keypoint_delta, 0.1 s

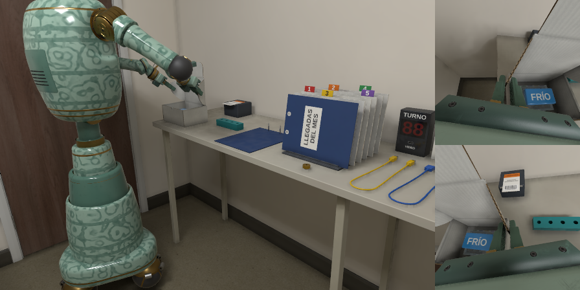R -106 269 1653, 47 65 59, 78 0 -62, 11. L -268 269 1856, 69 65 33, 43 0 -90, 12. Base. Camera 437, -1 32 95, 100 5 0

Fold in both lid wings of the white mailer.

R473502517526499484514499485 L512502470490499528488499516 B500500500
